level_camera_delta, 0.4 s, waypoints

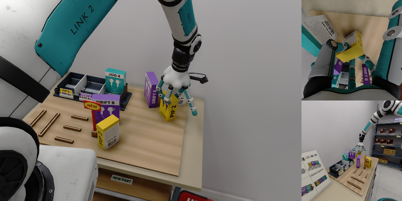R 126 520 671, -6 99 11, -88 0 -47, 34, tips 0 -25 147, 111 -36 131, 13 21 146, -14 21 146, -109 -36 133. Base. Camera 637, 6 63 78, 100 -9 0

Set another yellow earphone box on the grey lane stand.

R501484500500500500482t500534477i490504508m486475483r513475484l509503507 B500500500
